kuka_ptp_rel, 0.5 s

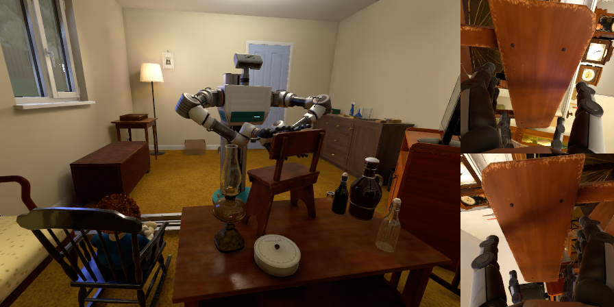R joints 86 37 -122 108 -28 -58 -56, 691 -86 447, 93 34 -11, -11 -2 -99, 126, tips 0 -75 145, 23 74 147, 0 74 147, -23 74 147. L joints 89 20 -126 110 -8 -90 -55, 670 47 447, 99 -3 -11, 11 2 99, 126, tips 0 76 145, 23 -74 147, 0 -74 147, -23 -74 147. Torso joints 543. Base. Camera 1436 -640 652, -90 35 -28, 36 93 2

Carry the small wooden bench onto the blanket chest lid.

R: PTP_REL {A1 0.37, A2 -2.05, A3 0.07, A4 -5.11, A5 0.19, A6 3.09, A7 2.06}
L: PTP_REL {A1 0.01, A2 0.16, A3 0.16, A4 -4.33, A5 -0.19, A6 4.59, A7 0.44}
